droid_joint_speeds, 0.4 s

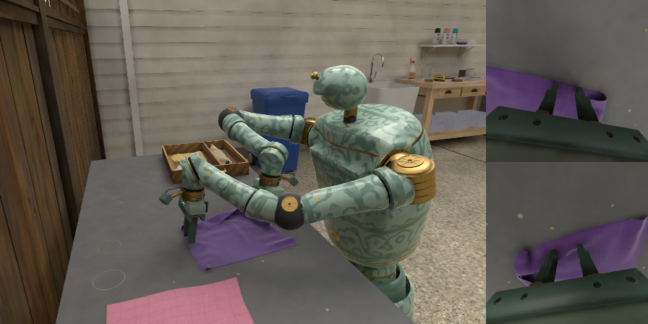R joints 118 23 -102 131 112 -95 126, 406 -53 23, 16 3 -99, -19 98 -1, 36. L joints 91 -9 -55 53 93 -129 -78, 648 -30 23, 12 1 -99, 11 -99 0, 32. Torso joints 162. Base. Camera 781 855 563, -30 -89 -33, -95 32 0

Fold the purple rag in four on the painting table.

[0.00, 0.00, 0.00, -0.01, 0.00, 0.00, 0.00, 0.67, -0.02, 0.03, 0.00, 0.06, -0.01, 0.01, 0.00, 0.73, -0.001, 0.000, 0.000, 0.000]
